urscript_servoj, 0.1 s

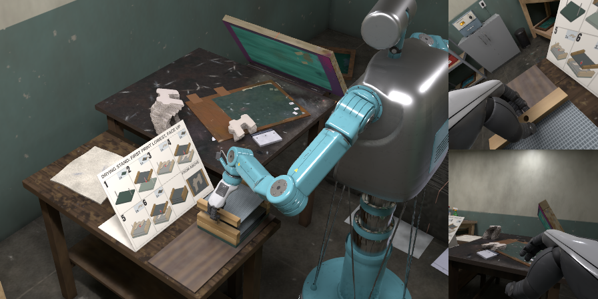R joints -65 50 15 114 19 28 58, 245 -343 197, 43 61 -67, 89 -18 41, 55, tips 15 11 124, 21 82 126, 4 82 126. L joints 17 56 -34 104 28 -90 127, 398 421 131, 14 -21 -97, 1 -98 21, 18, tips 16 -29 124, 22 -61 125, 5 -62 125. Torso joints 371. Base. Camera -484 1594 1500, 47 -64 -60, -80 -59 1
servoj([-1.1412, 0.8667, 0.2623, 1.9864, 0.3357, 0.4886, 1.0073]) # right
rq_move(108) # right
set_thumb([0.015, 0.011, 0.124]) # right
set_index([0.021, 0.082, 0.126]) # right
set_middle([0.004, 0.082, 0.126]) # right
servoj([0.2912, 0.9688, -0.5976, 1.8172, 0.4841, -1.5726, 2.2161]) # left
rq_move(208) # left
set_thumb([0.016, -0.029, 0.124]) # left
set_index([0.022, -0.061, 0.125]) # left
set_middle([0.005, -0.062, 0.125]) # left
set_torso([0.371])
set_base([0.000, 0.000, 0.0000])

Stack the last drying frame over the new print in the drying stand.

servoj([-1.1408, 0.8668, 0.2620, 1.9856, 0.3357, 0.4896, 1.0075]) # right
rq_move(107) # right
set_index([0.021, 0.083, 0.125]) # right
servoj([0.2860, 0.9566, -0.5990, 1.7983, 0.4749, -1.5548, 2.2215]) # left
rq_move(247) # left
set_thumb([0.018, -0.050, 0.117]) # left
set_index([0.020, -0.049, 0.121]) # left
set_middle([0.004, -0.055, 0.122]) # left
